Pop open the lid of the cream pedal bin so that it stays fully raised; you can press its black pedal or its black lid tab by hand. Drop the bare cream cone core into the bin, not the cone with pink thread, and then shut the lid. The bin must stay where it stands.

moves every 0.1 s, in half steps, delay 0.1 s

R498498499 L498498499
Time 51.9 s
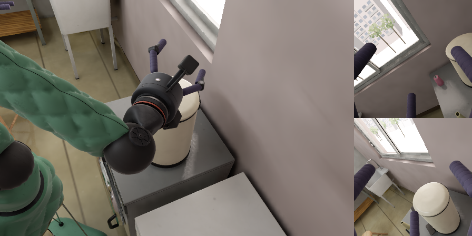C550 R508595365529512595596495471102e411560332 L389604443594507535534513407102e287572352

R493508505497500498500
R486524517490502494500
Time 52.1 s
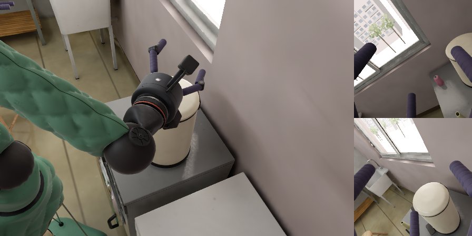C550 R508595365529512595596495471102e411560332 L389604443594507535534513407102e287572352

R474546533481502489500
R462568550474504485500
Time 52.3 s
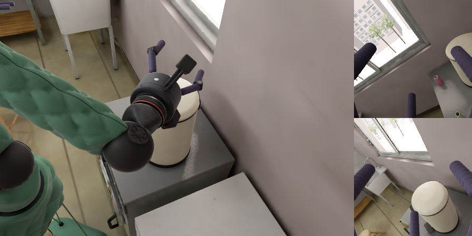C550 R507598367530514594595492471102e410560332 L389604443593507535534513407102e287572352

R454584561467504481500
R450596568464506479500
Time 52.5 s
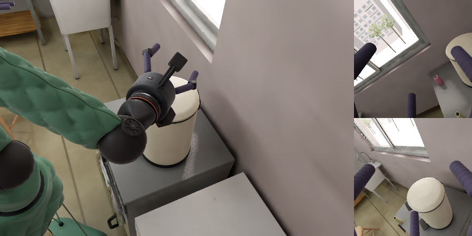C550 R504603371531519593595486471102e406560331 L389604443593507535534513407102e287572352

R448602571462506478500 L498496496
R448604571460506477460
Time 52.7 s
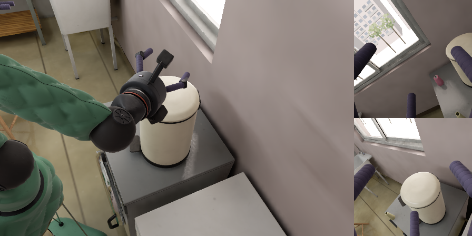C550 R500611377534527590593478471102e401561328 L389604443593507535534513407102e287572352

R446606570460506477460
R446606570457506478460
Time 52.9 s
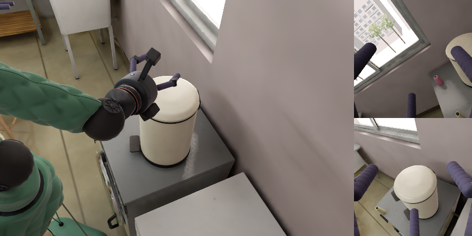C550 R496620383537534586591470473088e396563321 L389604443593507535534513407102e287572352

R448604571459506479460
R450602571460506477460
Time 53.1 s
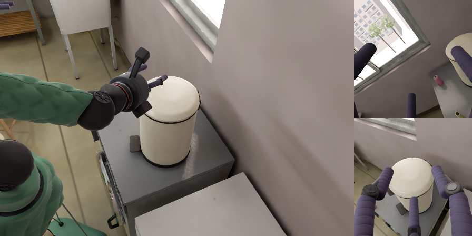C550 R492628389541541582589461475049e394565312 L389604443594507535534513407102e287572352

R449602570460506477460
R446604570459506479500
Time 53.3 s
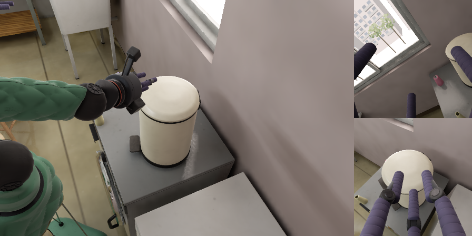C550 R489636395545547576586454478021e398568303 L389604443594507535534513407102e287572352

R446606570459506479500e611566476
R445606572460506477500e619556517
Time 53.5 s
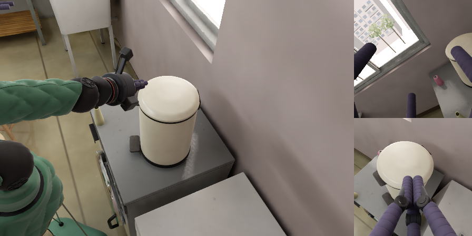C550 R485645401548552570583447483002e405573297 L389604443594507535534513407102e287572352

R447602576461506475500e620540560
R449600577461506475500e612526599
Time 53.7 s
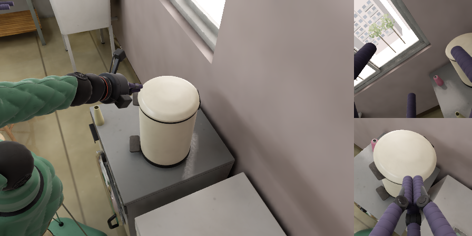C550 R481654406553557563579440488002e414578296 L389604443594507535534513407102e287572352

R447600576461504475500e598518635
R446602575461504475500e577518659
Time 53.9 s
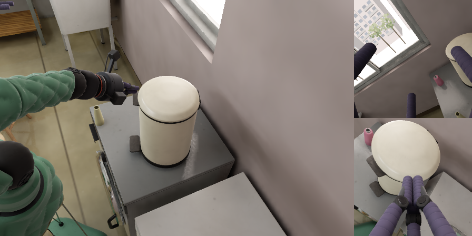C550 R477662412557560556575434493002e424581303 L389604443593507535534513407102e287572352

R446602575461504475500e556522680
R446600575461506475500
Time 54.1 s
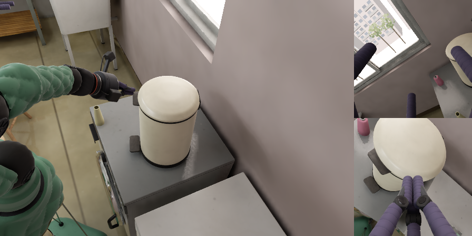C550 R473670419562562548571429500002e431582314 L389604443593507535534513407102e287572352

R448598571462504478500
R449592565464504479500
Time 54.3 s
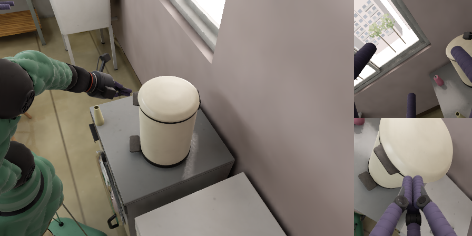C550 R469678425566563540566426507002e435583330 L389604443593507535534513407102e287572352

R458580554469502482500
R464564542477502484500
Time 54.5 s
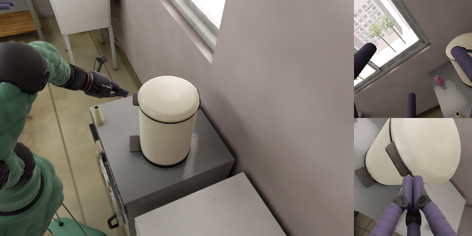C550 R465686431570563533562423514002e436586345 L389604443593507535534513407102e287572352

R475542527485502489500
R485524514
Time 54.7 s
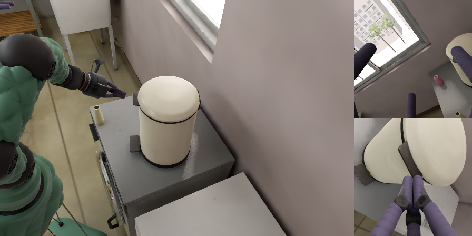C550 R463691434573562528559422519002e435590356 L389604443593507535534513407102e287572352

R494508503497500498500
hold
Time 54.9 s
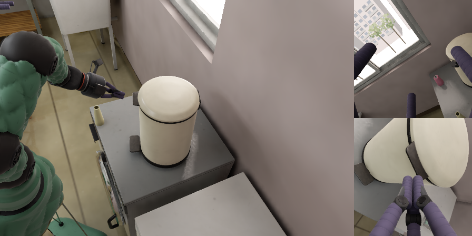C550 R462693435574561527558421520002e434592361 L389604443593507535534513407102e287572352

R499498497
hold
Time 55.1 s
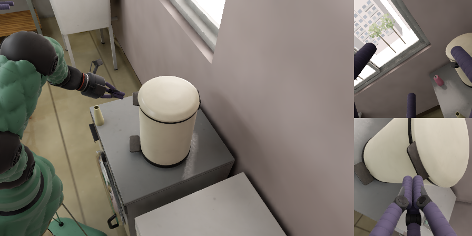C550 R461693435574561527558421521002e434592361 L389604443593507535534513407102e287572352

hold
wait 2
R500494496
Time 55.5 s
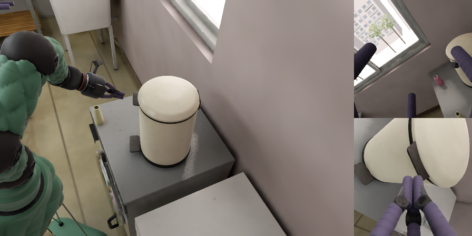C550 R461693435574562526558421521002e434592361 L389604443593507535534513407102e287572352

hold
hold
